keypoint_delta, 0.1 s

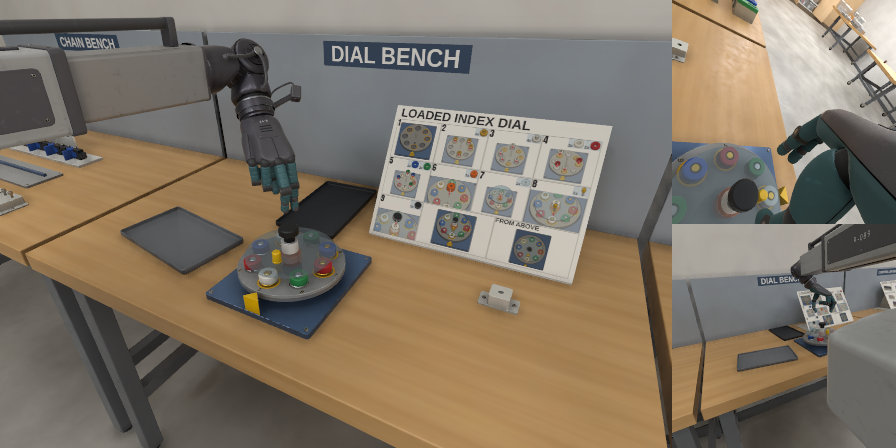R -102 306 642, 0 100 1, 41 1 -91, 59, tips 15 11 122, 24 85 123, 7 85 123, -8 32 78, -19 32 70. Base. Camera 494, -1 50 87, 100 3 0

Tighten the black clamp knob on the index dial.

R493479488488501498513501501t500500500i500500500r500500500l500500500 B500500500
